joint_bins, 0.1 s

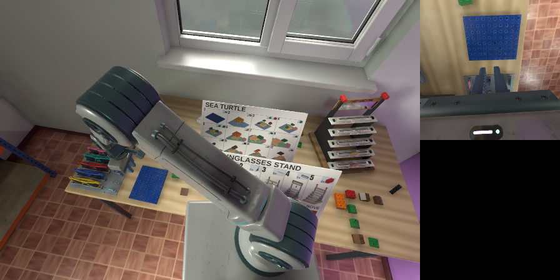R joints -64 50 -7 97 9 33 -29, 337 459 140, 0 -1 -100, -99 15 0, 14. Torso joints 596. Base. Head 0 57. Camera -7 150 870, 54 0 -84, 0 -100 0

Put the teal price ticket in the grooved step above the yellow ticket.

122 137 127 115 130 132 134 33 128 128 128 128 128 128
